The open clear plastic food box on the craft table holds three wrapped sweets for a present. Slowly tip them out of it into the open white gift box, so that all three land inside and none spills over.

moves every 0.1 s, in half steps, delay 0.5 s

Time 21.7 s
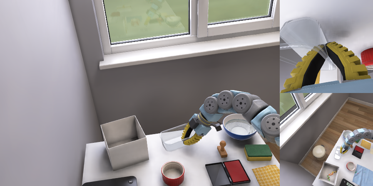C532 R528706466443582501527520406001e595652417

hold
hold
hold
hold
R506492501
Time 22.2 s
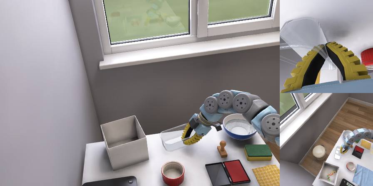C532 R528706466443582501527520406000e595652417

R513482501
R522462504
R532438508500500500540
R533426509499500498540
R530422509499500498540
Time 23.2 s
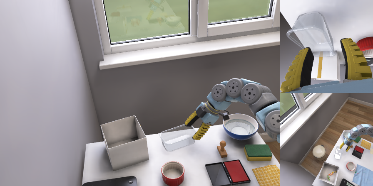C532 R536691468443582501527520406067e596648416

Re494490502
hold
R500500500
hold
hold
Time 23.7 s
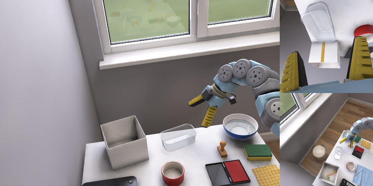C532 R541673469443582502527520406091e591635415

hold
R501498502
hold
R498500501
hold
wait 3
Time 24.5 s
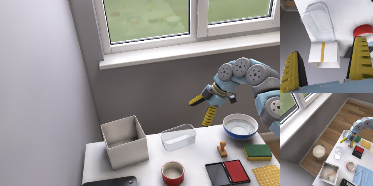C532 R541673469443582501527520406091e591634415

hold
hold
hold
hold
hold
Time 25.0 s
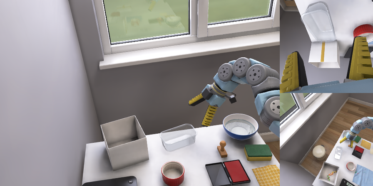C532 R541673469443582501527520406091e591634415

hold
hold
hold
hold
hold
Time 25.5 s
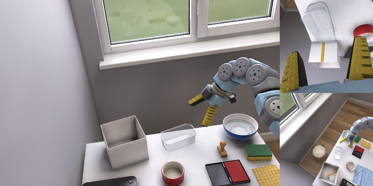C532 R541673469443582501527520406091e591634415

done
